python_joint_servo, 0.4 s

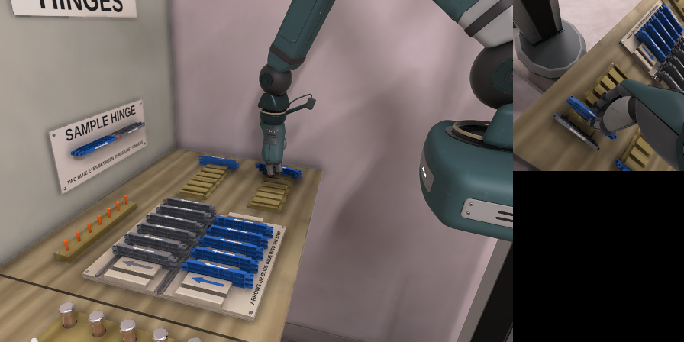R joints 14 40 114 26 -112, 473 -145 54, 8 -60 -80, -10 79 -60, 4, tips 16 37 125, 24 56 125, 6 56 125. Torso joints 635. Base. Camera 215 647 414, 34 -85 -41, -92 -39 4
arm.servo_j([0.253, 0.701, 1.986, 0.453, -1.955])
arm.gripper.move(0.004)
arm.move_thumb(0.016, 0.037, 0.125)
arm.move_index(0.024, 0.056, 0.125)
arm.move_middle(0.006, 0.056, 0.125)
torso.move(0.635)
base.move(0.000, 0.000, 0.000)

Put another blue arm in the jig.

arm.servo_j([0.114, 0.589, 2.063, 0.487, -1.820])
arm.gripper.move(0.000)
arm.move_thumb(0.016, 0.044, 0.123)
arm.move_index(0.023, 0.054, 0.125)
arm.move_middle(0.006, 0.052, 0.123)
